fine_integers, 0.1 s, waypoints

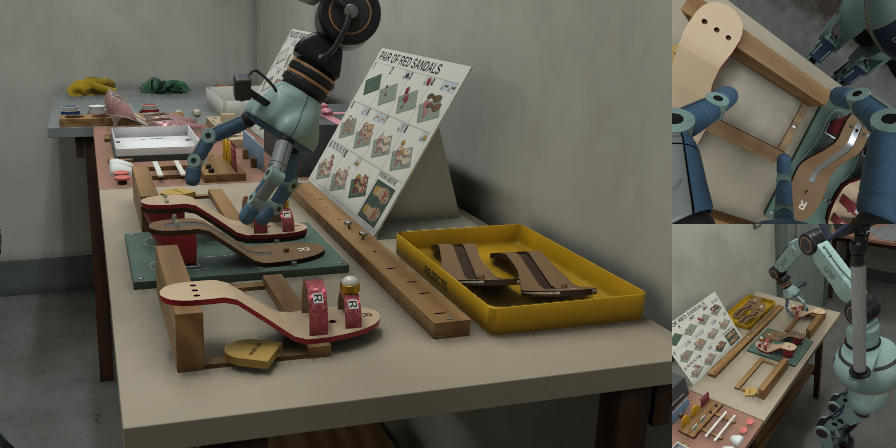R 361 -200 134, -54 -4 -84, -7 100 0, 99, tips 0 -58 147, 50 29 146, -50 29 147. Base. Camera 192 -1171 377, 28 92 -27, 96 -28 1
36095,-20046,13400,852,-25667,290,9928,0,-5795,14686,4967,2870,14646,-4993,2874,14657,0,0,0

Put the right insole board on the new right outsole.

35630,-25124,13400,946,-25618,8,9903,0,-5868,14681,5000,2849,14718,-4951,2834,14661,0,-2,-1
